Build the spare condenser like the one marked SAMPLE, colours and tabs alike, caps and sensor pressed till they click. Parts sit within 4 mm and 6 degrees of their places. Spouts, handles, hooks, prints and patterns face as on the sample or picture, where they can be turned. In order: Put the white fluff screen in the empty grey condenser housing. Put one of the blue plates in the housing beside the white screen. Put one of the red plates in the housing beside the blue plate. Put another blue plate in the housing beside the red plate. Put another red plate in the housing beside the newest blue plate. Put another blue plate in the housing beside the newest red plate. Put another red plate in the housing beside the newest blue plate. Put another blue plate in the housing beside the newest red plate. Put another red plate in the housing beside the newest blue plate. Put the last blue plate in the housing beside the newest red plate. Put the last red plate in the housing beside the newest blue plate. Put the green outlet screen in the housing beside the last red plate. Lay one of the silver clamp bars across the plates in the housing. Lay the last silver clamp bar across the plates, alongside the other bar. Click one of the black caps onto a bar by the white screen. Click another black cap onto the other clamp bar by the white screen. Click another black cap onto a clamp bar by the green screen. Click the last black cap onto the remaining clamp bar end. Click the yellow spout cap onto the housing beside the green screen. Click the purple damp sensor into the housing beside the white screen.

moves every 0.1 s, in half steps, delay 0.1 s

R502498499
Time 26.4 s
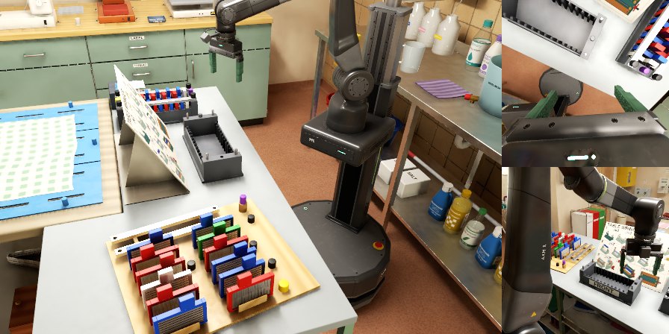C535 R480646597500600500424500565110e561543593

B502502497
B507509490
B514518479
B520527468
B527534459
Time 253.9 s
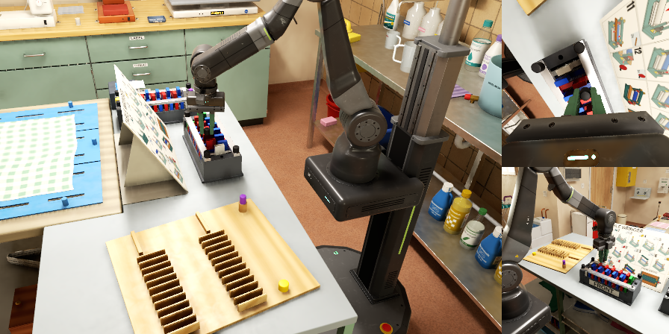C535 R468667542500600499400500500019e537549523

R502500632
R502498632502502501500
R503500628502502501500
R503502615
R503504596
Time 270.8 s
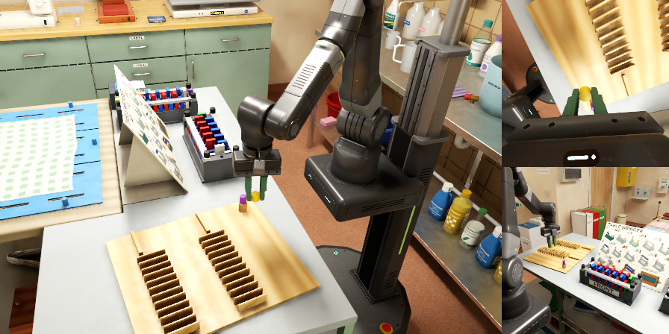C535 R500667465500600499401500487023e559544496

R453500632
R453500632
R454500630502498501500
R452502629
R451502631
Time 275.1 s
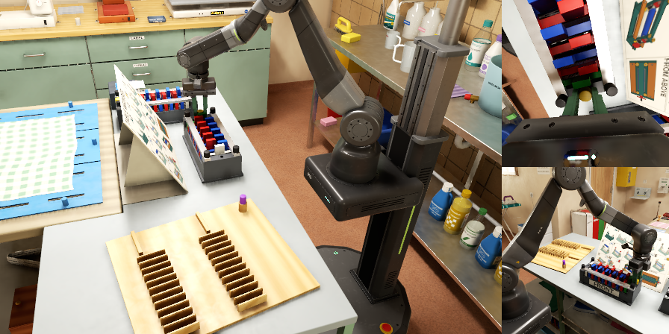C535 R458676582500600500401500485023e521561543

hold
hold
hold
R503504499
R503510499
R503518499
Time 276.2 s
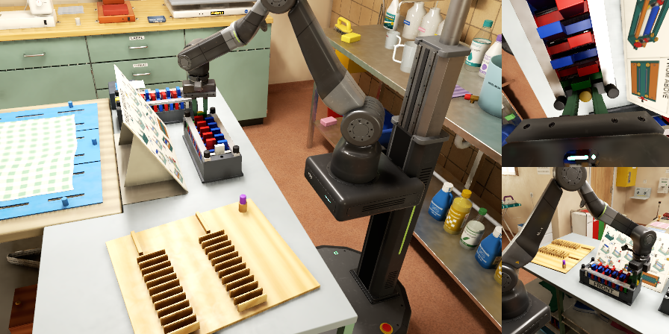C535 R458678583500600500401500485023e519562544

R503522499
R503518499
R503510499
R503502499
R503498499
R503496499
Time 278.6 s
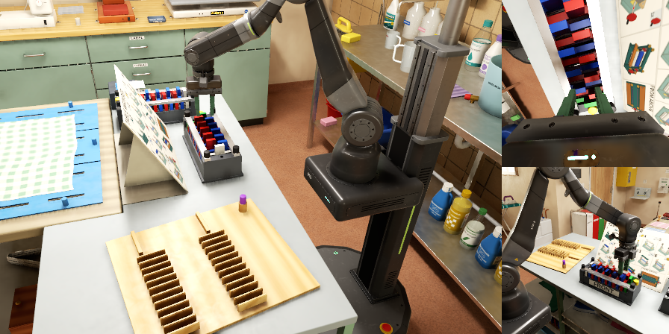C535 R466668560500600500402500483036e533551531

R549498373500494500500
R550498371498494499500
R548500371497494501500
R548500371498492499500
R548498371498492499500
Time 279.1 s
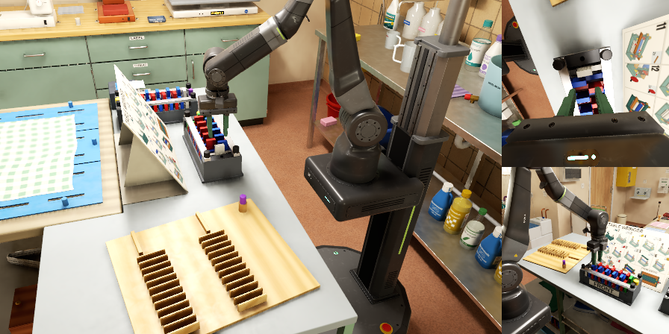C535 R479668526500600500403500477036e546545517

R548498371498494499500
R548502371498496499500
R547506372498496499500
R545516380498496499500
R541532391498496499500
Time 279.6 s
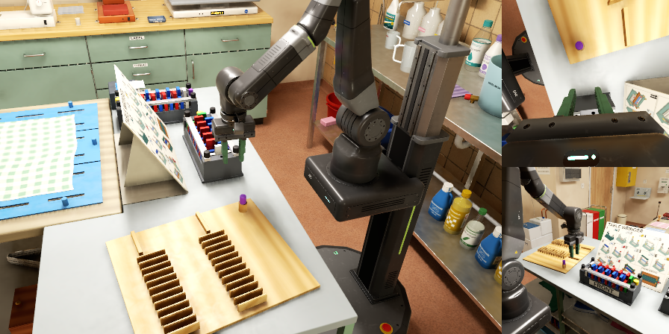C535 R493670489500600500404500472036e554544506

R531546414
R522552442
R511542468
R504526487
R503512497
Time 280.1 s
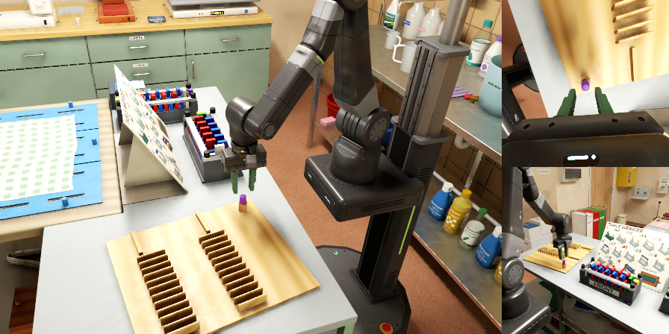C535 R497680478500600500404500472036e549547496

hold
hold
R499498502
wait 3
R501500503
R501500504
hold
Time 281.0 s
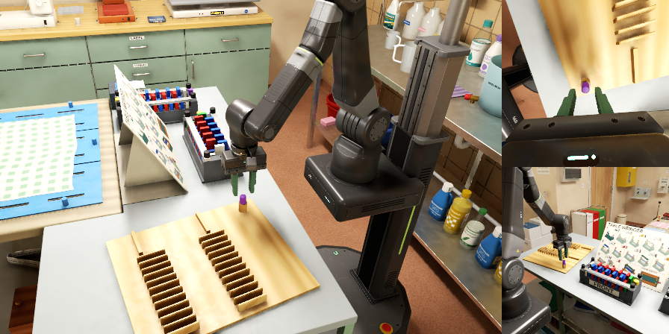C535 R497681478500600500404500472036e549548496

hold
hold
R502508501
R502520501
R500532500
R500538500
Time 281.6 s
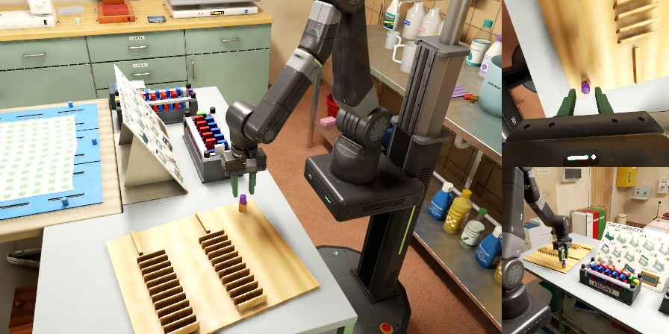C535 R497684478500600500404500472036e546549494

R501530503
R501516503499500502464
hold
R502500501
hold
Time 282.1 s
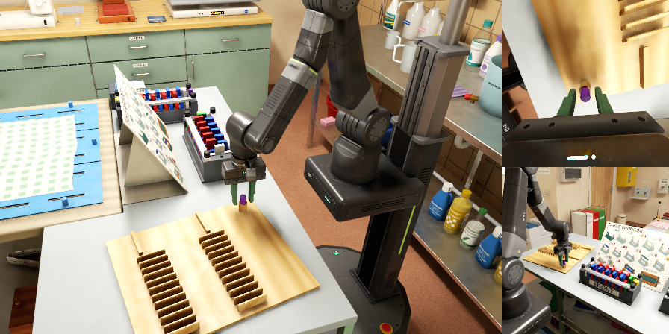C535 R496689478500600500404500472018e543551492

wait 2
R502498501
R502488501
R501472503
R497440509
R493414521
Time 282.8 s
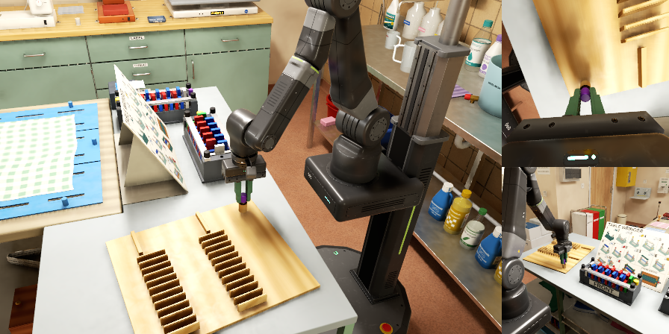C535 R496685478500600500404500472017e547548495

R485406544502504501500
R475414568503506499500
R463436591501510498500
R456458605500510500500
R455478609502510501500
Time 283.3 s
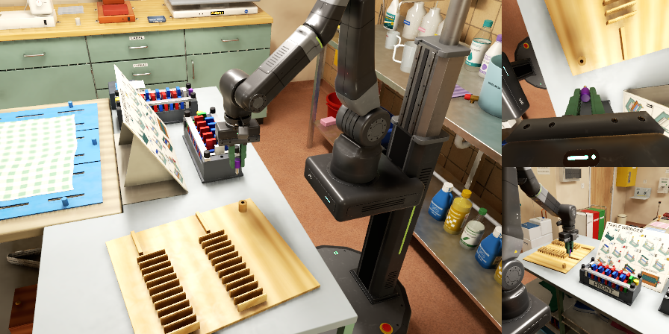C535 R490664495500600499403500477017e556543510

R458492604502510501500
R467500584502508501500
R475500561502506501500
R486500535
R494502517500502500500
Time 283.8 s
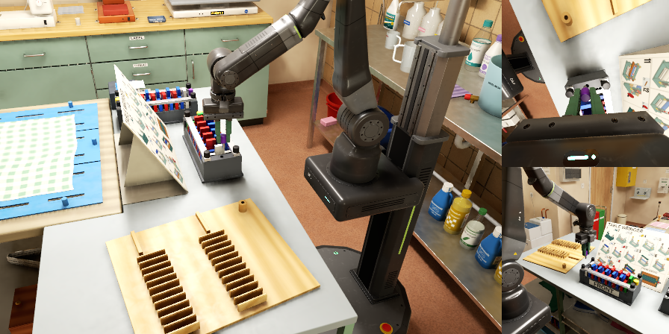C535 R480662517500600500401500484017e551544515

R500500506
R501500503
hold
hold
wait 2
R501498498
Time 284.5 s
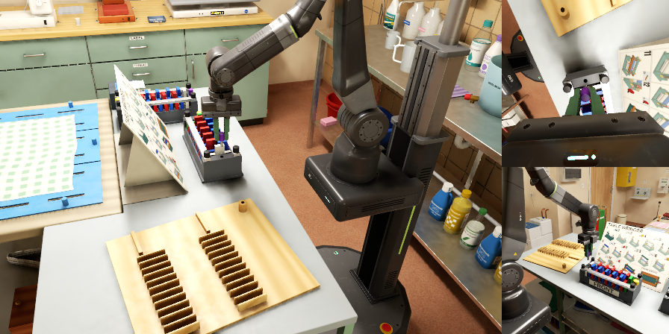C535 R480662518500600500401500484017e551544515

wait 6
R502508501
R502518501
R502532501
R502540501
R503538499
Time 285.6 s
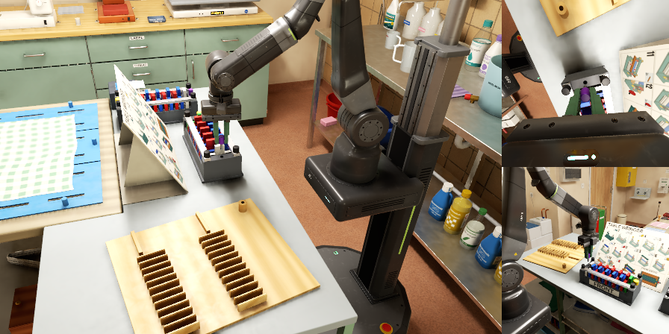C535 R480667518500600500401500484017e546545514

R503530499
R502520501
R500510500
hold
hold
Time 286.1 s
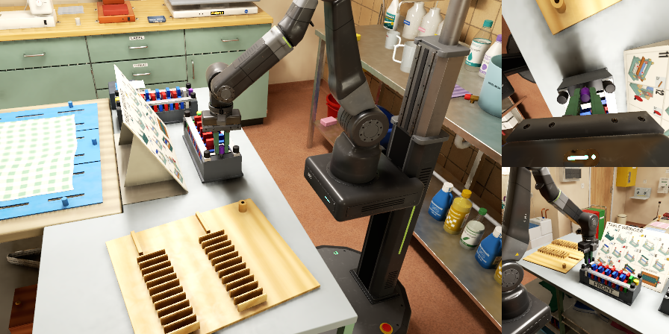C535 R480673518500600500401500484017e543547514

hold
R502504501
R502510501
R502518501
R502524501
R503526499
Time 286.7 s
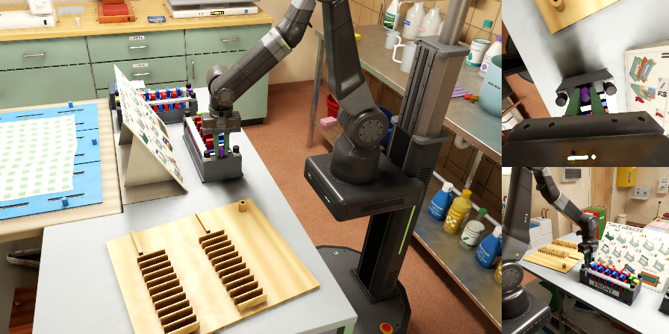C535 R480676518500600500401500484016e540548513

R503524499
R503528499
R503530499
R503530499
hold
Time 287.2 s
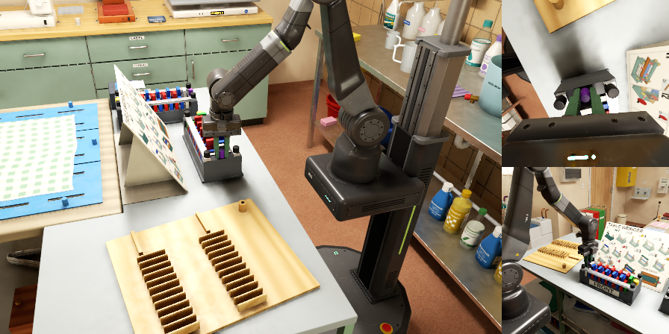C535 R480678518500600500401500484017e539548513

hold
R503524499
R503520499
R503510499
R503502499
R503498499
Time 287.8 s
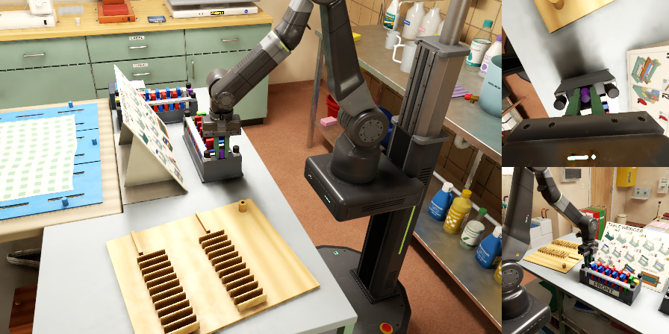C535 R480678518500600500401500484017e539548513

R503496499
hold
hold
R503496499500500500519
hold
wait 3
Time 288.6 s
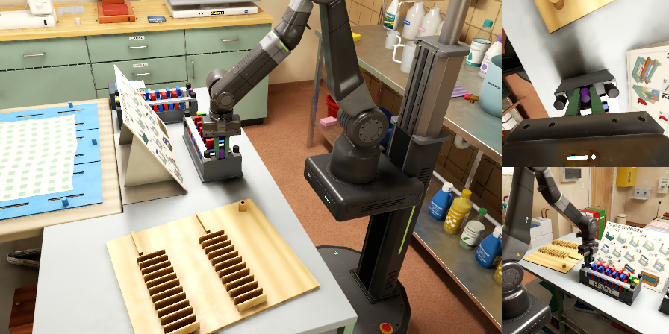C535 R480678518500600500401500484027e540548513

hold
R500494500
R502482501
R505458497
R512426496500498500500
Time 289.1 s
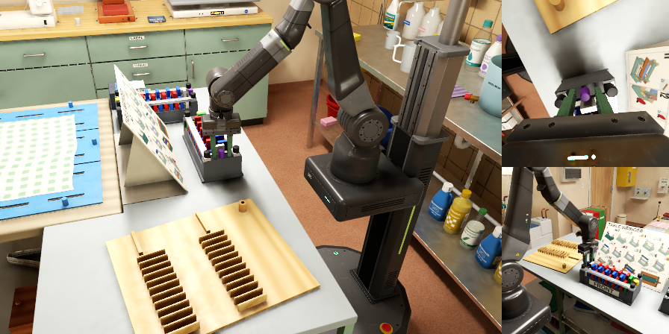C535 R480673518500600500401500484036e543547514

R528406486500494500500
R549400474500492500500
R560412467500490500500
R562430468500488500500
R549454474500490500500
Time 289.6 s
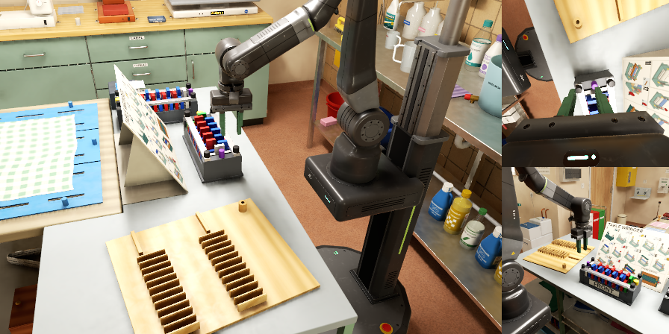C535 R490651512499600500403500478036e569539517

R529474484
R511490493
hold
hold
R502500501
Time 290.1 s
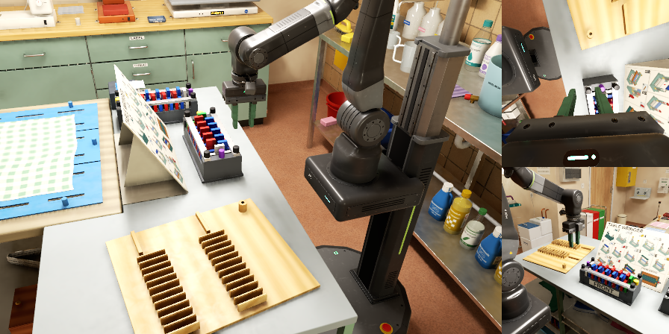C535 R496646509499600500403500475036e574539518

hold
hold
hold
hold
hold
